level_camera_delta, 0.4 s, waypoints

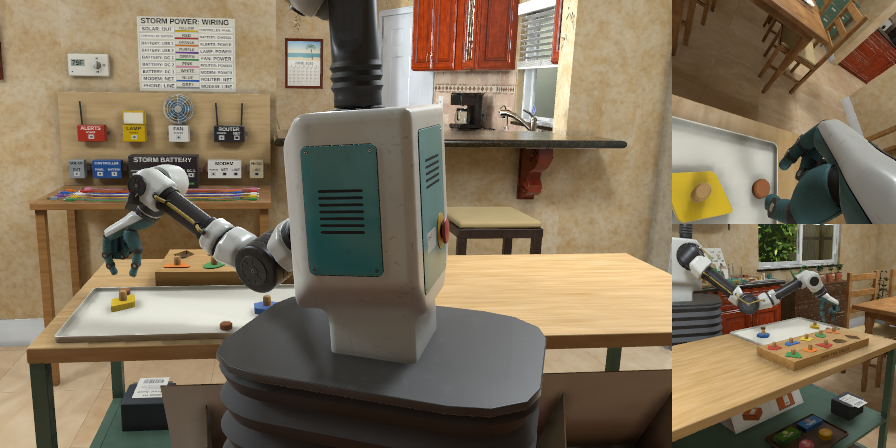R -456 400 1367, -1 100 0, -96 -1 28, 17, tips 15 24 124, 15 70 125, 6 43 74, -10 40 66, -21 39 59. Base. Camera 461, 0 21 98, 100 -2 0

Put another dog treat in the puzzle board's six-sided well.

R501539501500500500500t500500500i500500500m500500500r500500500l500500500 B500500500
